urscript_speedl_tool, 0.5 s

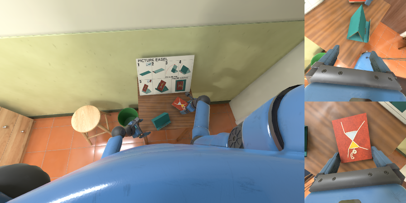R 260 922 407, -26 94 22, 62 -1 78, 94. L -53 867 239, 59 73 35, 52 0 -86, 94. Base. Camera 1701, 0 89 45, 100 0 0

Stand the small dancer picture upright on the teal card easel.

speedl(in_tool([0.004, 0.000, -0.008, 0.00, -0.01, -0.02]), a=5) # right
rq_move(27) # right
speedl(in_tool([0.000, 0.000, 0.000, 0.00, 0.00, 0.00]), a=5) # left
rq_move(0) # left
set_base([0.000, 0.000, 0.000])
